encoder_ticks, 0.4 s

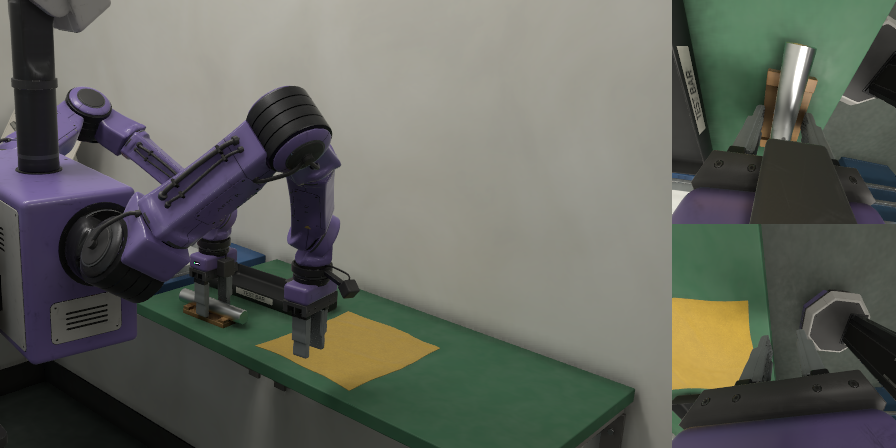R joints 146 32 21 123 -43 -55 -44, 424 -219 96, 1 0 -100, -96 -29 -1, 36. L joints 114 36 45 107 -59 -67 0, 474 168 25, 0 0 -100, -98 -22 0, 54. Torso joints 712. Base. Camera -436 -1267 724, 63 72 -29, 76 -64 5
3715,2417,2286,3444,1562,1426,1545,36,3350,2453,2563,3261,1380,1289,2047,54,712,0,0,2048

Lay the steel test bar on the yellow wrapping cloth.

3714,2417,2286,3443,1563,1426,1545,36,3350,2454,2563,3262,1378,1291,2048,14,712,0,0,2048
